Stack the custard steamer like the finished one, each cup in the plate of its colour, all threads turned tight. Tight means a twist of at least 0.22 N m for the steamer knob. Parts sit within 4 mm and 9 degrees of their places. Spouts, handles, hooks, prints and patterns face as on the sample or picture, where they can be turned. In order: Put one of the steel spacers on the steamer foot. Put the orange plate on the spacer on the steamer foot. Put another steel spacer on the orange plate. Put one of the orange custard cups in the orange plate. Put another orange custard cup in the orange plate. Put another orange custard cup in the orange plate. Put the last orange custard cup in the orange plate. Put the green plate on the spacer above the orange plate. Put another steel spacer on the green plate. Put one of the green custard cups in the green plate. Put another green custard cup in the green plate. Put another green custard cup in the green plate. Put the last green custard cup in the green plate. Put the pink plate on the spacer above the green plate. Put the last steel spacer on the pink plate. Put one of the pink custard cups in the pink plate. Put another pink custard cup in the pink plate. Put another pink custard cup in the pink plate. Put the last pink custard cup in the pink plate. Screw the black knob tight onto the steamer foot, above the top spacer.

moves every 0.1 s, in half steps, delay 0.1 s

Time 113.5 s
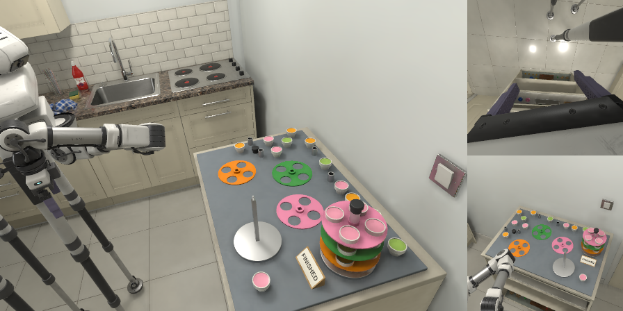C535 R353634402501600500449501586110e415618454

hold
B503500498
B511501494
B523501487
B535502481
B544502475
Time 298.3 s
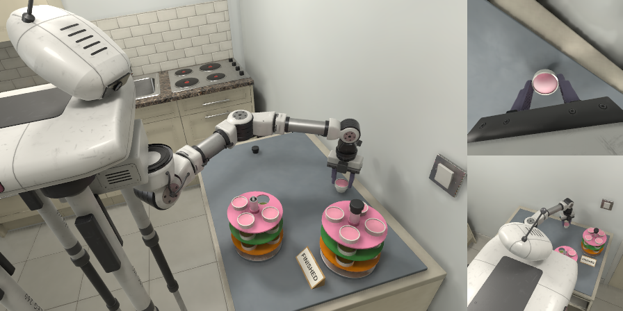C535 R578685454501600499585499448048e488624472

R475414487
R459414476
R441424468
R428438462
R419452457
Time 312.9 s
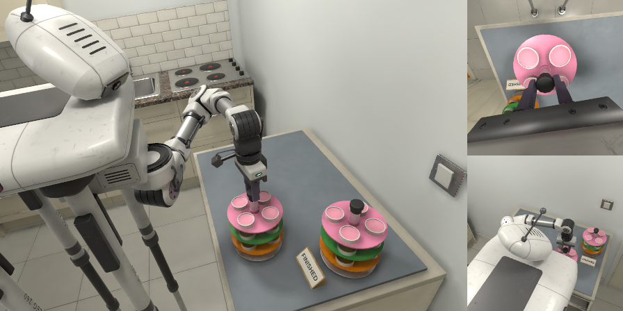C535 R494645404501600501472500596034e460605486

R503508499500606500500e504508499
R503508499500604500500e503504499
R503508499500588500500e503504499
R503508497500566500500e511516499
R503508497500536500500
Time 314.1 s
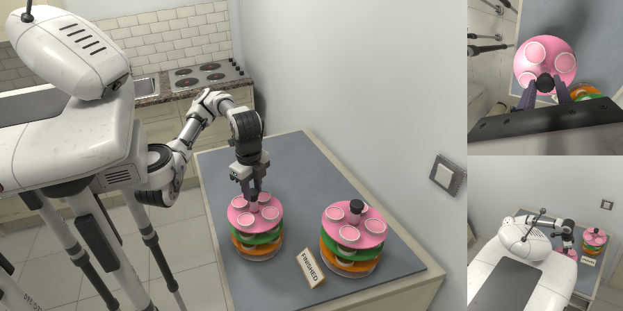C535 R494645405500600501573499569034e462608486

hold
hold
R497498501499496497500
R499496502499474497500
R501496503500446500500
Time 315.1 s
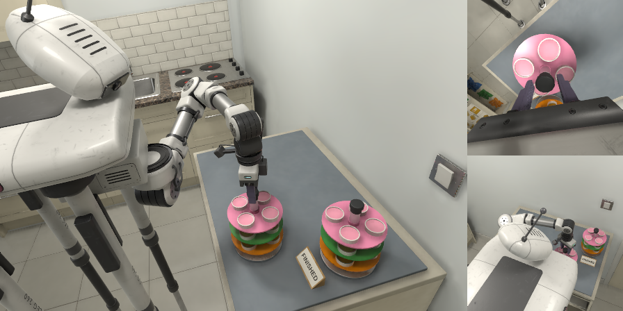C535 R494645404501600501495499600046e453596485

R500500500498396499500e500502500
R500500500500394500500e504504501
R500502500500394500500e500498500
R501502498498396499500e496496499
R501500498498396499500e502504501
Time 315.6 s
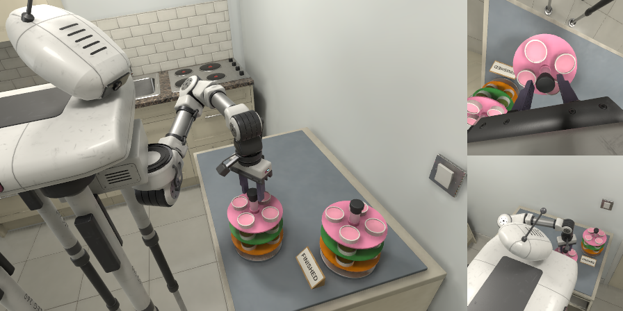C535 R495645404501600501414500550046e453595485

R500500500500394500500e504504501
R500500500500394500500e500498500
R500500500500394500500e496494499
R500500500500394500500e500500500
R500500500500396500500e502502501
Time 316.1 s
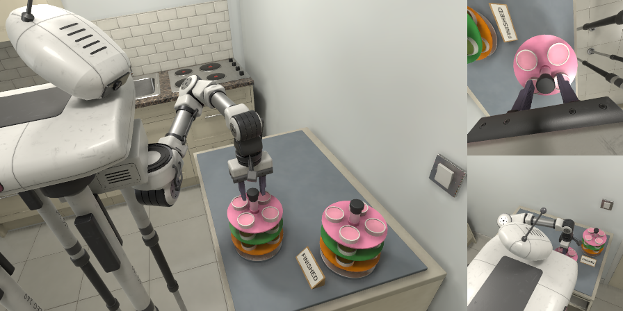C535 R495645404501600501411501455046e453595485

R500500500500396500500e499500502
R500500500500394500500e498498499
R500500500501394498500e501504503
R500500500501394498500e504510506
R500500500498396499500e505512504
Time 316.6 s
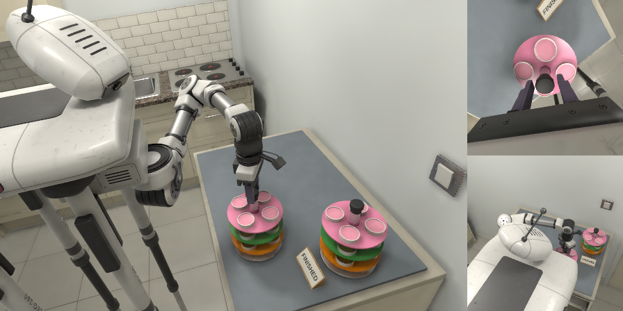C535 R495645404501600501489501401046e454596485

R500500500498396499500e500502500
R500500500500394500500e498496499
R498500499500394500500e503500499
R500500500500398500500e504504501
R500500500500414500500e502502501
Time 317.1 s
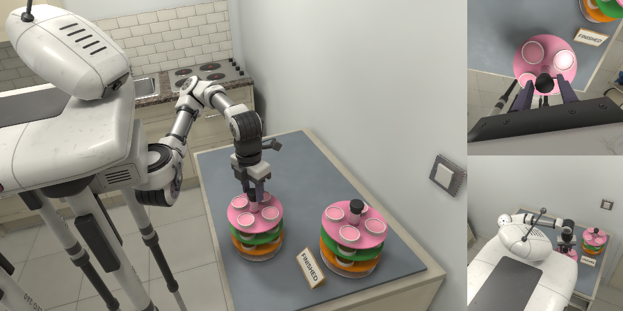C535 R494645404501600501571500429046e454596485

R500500500500436500478
R500500500500466500500
hold
R500500500500498500500
hold
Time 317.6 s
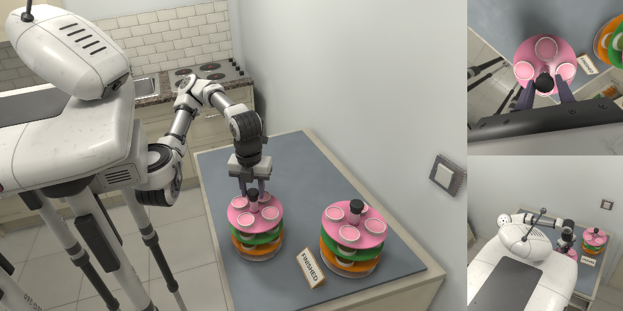C535 R494645404501600501596499471035e452594484

hold
R502500501500506500500
R503502499500528500500
R503502499500554500500
R503502499500582500500e537556510
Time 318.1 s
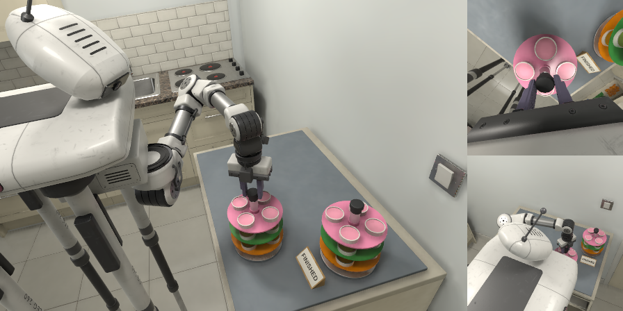C535 R494645404501600501591500458034e455597485

R503502499500602500500
R503502499500610500500e525536502
R503502499500610500500e504506499
R503502499500610500500e498496499
R503502499500610500500e503502499
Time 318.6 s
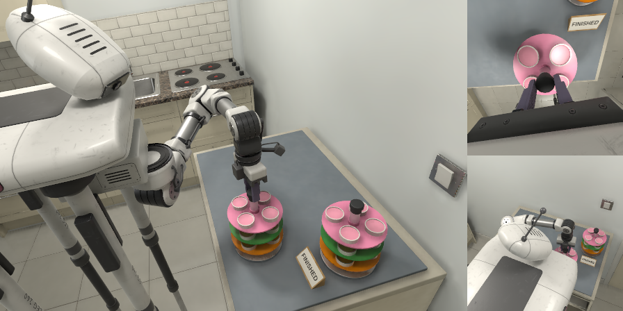C535 R494645404501600501529500404034e460606486

R503502497500610500500e505502497
R503502497500612500500e503500499
R503502497500612500500e501496498
R503502497501610498500e503500499
R503502497501610498500e504504499
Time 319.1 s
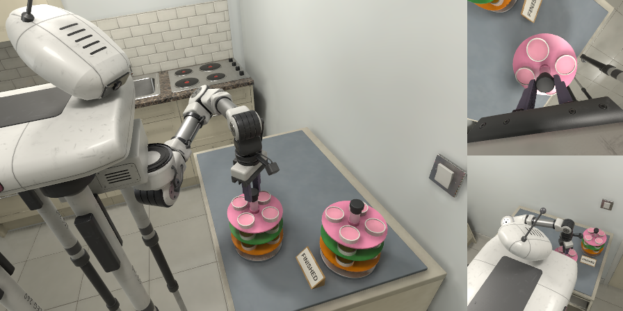C535 R494645405500600501426501433034e460606486

R501502496500612500500e503500499
R501502496500612500500e498496499
R501502496500610500500e503500499
R501502496500610500500e504504499
R501502496500612500500e500498500
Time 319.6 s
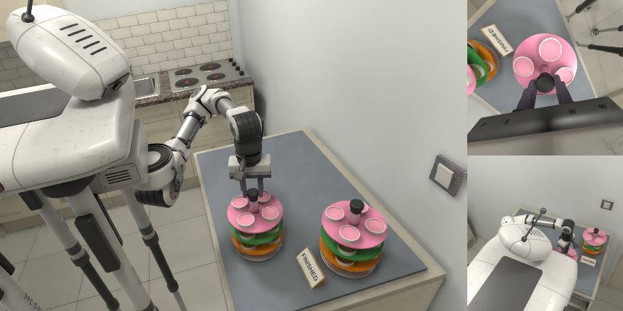C535 R494645405501600501404501529034e460606486

R501502496500612500500e498496499
R499502496500610500500e503502499
R499502496499610502500e506506500
R499502496499612502500e503498497
R499502496502612501500e503496499
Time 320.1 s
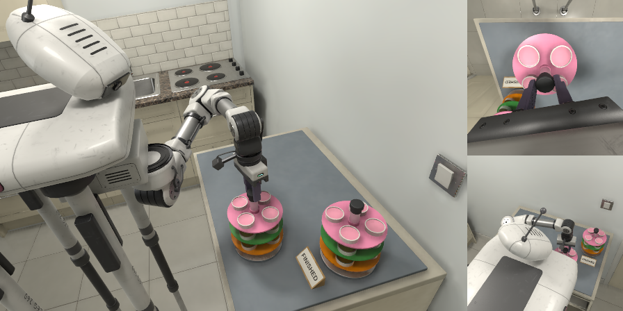C535 R495645405501600501465500594034e460606486

R499502497502610501500e504502499
R499502497502610501500e504504499
R499502497502608501500e517522499
R499502497502592501500
R501502498500568500500
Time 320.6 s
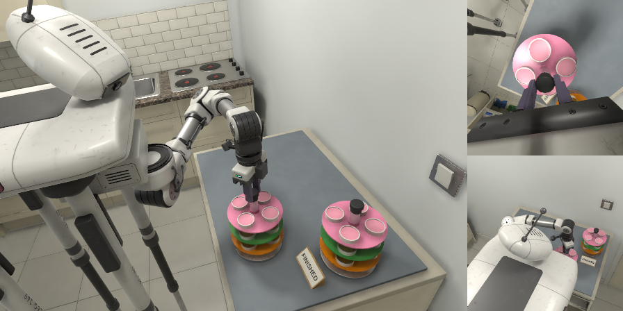C535 R494646404501600501562499579034e461608486

R501502498500538500500
hold
hold
R501502498500502500512
hold
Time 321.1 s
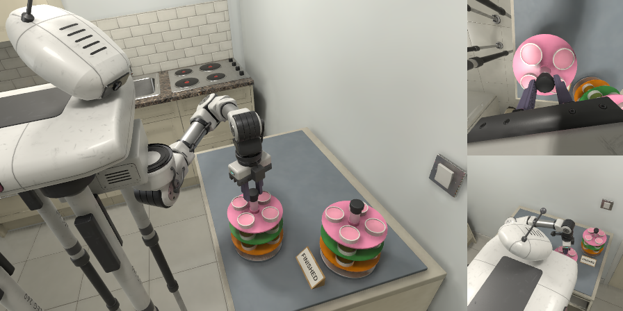C535 R494646404501600501583499556034e465614486

hold
hold
R498500499500496500500
R498498499500474500500
R500500500500446500500e476462503
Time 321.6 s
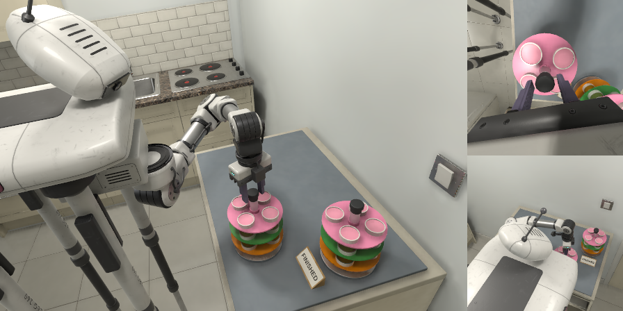C535 R494646404501600501583499556046e465614486

R502500501500420500500
R499500502501404498500
R500500500499396497500e453436495
R500500500498394499500
R500498500498396499500e477468494
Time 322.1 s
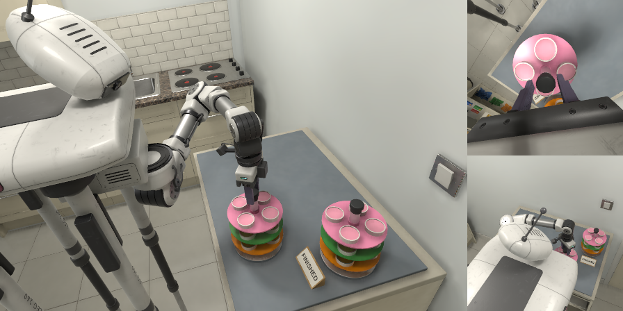C535 R495646404501600501512499599046e454596485

R500498500498396499500e497500501
R502500501500396500500e506506502
R502500501500394500500e502500501
R500500500498394499500e496498501
R498500499498394499500e497502501
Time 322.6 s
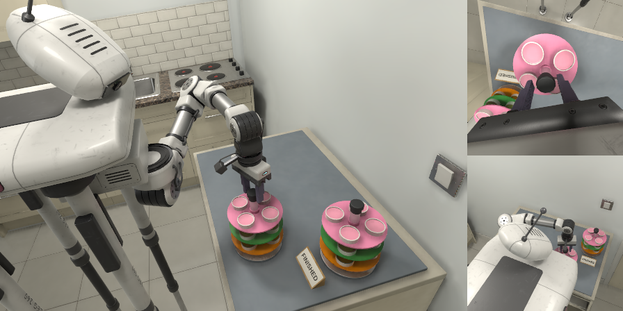C535 R495646404501600501430500572046e454596485

R500502500500396500500e502502501
R500500500500396500500e500500500
R500500500500394500500e498496499
R500500500500394500500e502502501
R500500500500394500500e504504501
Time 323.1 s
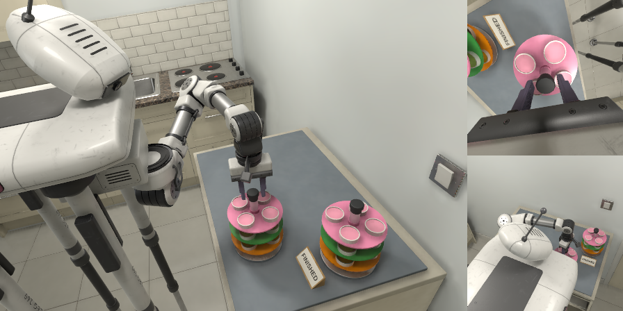C535 R494646404501600501404501471046e454596485

R500500500499396497500e497500501
R500500500499396497500e494496500
R500500500500394500500e502502501
R500500500500394500500e504504499
R500500500500394500500e498496499
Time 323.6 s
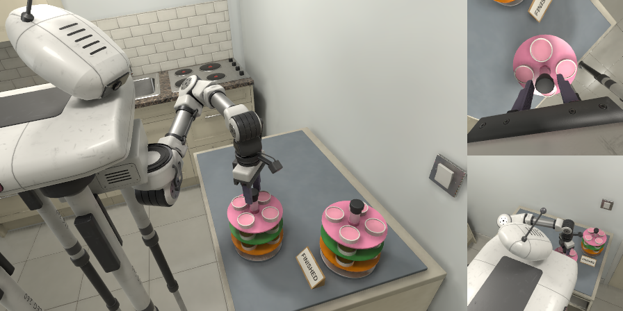C535 R494646404501600501463501407046e453596485

R500500500498394499500e496496499
R500500500498396499500e502504501
R500500500500396500500e504504501
R500500500500398500500e499496497
R500500500500414500500e502504501
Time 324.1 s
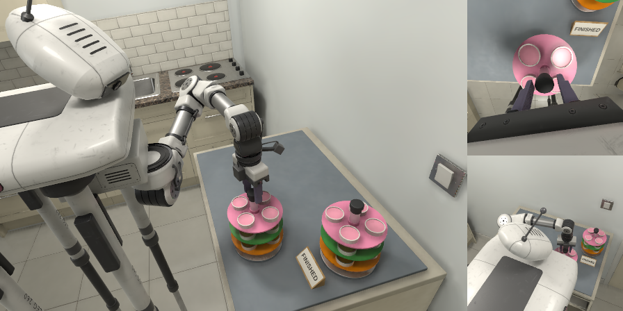C535 R494646404501600501558500418046e453596485

R500500500500436500500e500500500
R500500500500464500500
hold
hold
R500500500500502500478
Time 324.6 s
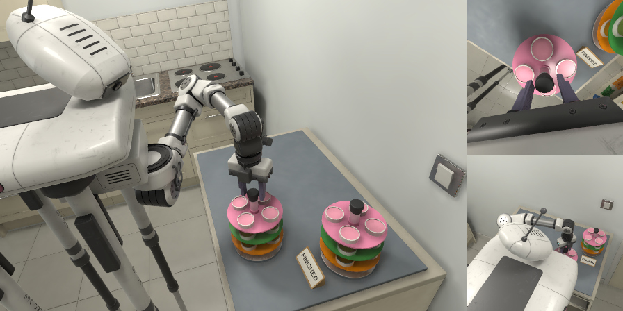C535 R494646404501600501590499456046e453595484

hold
R500500500500500500500
hold
hold
hold
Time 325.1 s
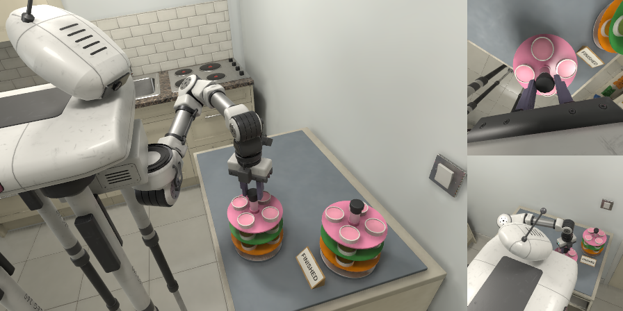C535 R494646404501600501589500455035e453595484

R502500501500504500500
R502500501500526500500
R503500499500554500500
R503500499500580500500e537554508
R503500499500598500500e540558507
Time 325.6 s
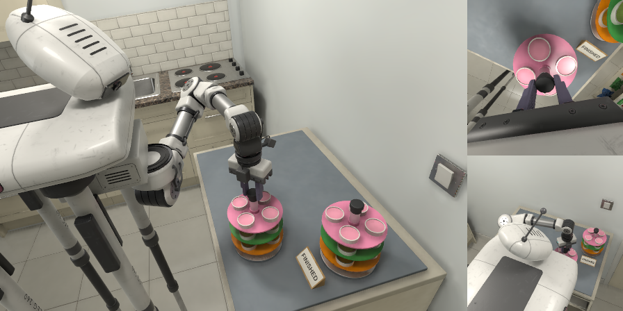C535 R494646404501600501579500438034e455598485

R503500499500606500500e522534503
R503500499500608500500e504504499
R503500499500608500500e499494497
R503500497500608500500e507506498
R503500497500608500500e507506498
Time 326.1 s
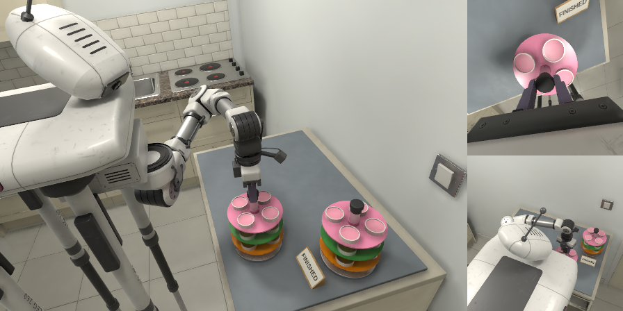C535 R494646404501600501494501400034e459605486

R503500497500608500500e503498499
R503500497501608498500e503500499
R503500497501608498500e504504499
R503500497500608500500e501496498
R501500496500608500500e498492499
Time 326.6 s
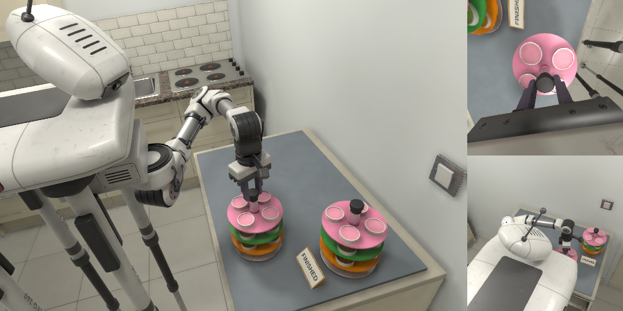C535 R494646405501600501413501451034e460607486

R502500494500608500500e502498501
R502500494500608500500e504502499
R501500496498608499500e496498499
R501500496497608501500e494494500
R499500496499606502500e506506500
